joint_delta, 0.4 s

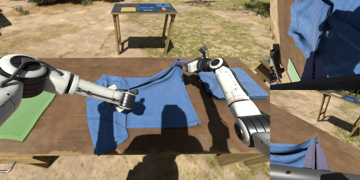R joints 48 22 -14 48 63 -43 -50, 782 -291 919, 80 36 -48, 45 -89 8, 3. L joints 84 8 -125 86 45 -87 47, 563 162 836, 58 50 -64, -48 -42 -77, 3. Torso joints 399. Base. Head 0 49. Camera 148 0 1365, 66 0 -75, 0 -100 0

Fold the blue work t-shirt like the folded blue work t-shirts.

R552440508354472602528497 L500501500500500500500497 B500500500
